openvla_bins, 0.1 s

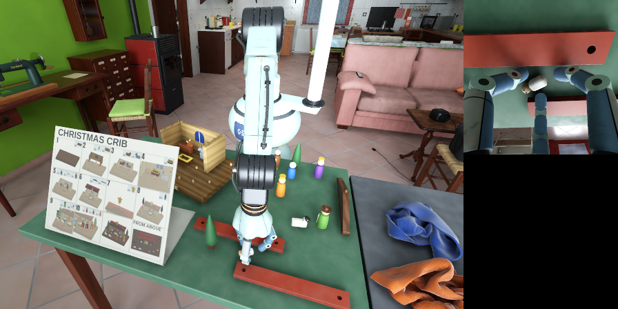R 50 245 619, 0 84 54, 64 41 -65, 40, tips 0 -28 147, 24 14 146, -24 14 146. Base. Camera 559, 0 -84 -54

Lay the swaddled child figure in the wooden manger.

128 128 128 128 128 128 49 128 133 128 124 126 128 132 126 128 128 128 128
